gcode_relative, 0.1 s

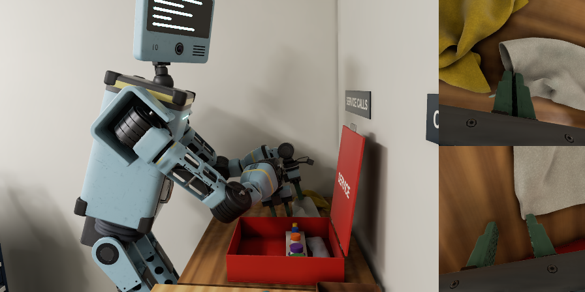R 475 44 797, 21 -1 -98, 96 -17 21, 38. L 583 234 820, 22 -17 -96, -18 -98 13, 3. Base. Camera 285 -1179 1285, -2 99 -16, 100 1 -6

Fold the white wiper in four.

T1 G91 G1 X-1.7 Y-9.4 Z15.0 A0.6 B-1.7 C0.0 S52.9
T2 G91 G1 X0.0 Y0.0 Z0.0 A0.0 B0.0 C0.0 S5.7
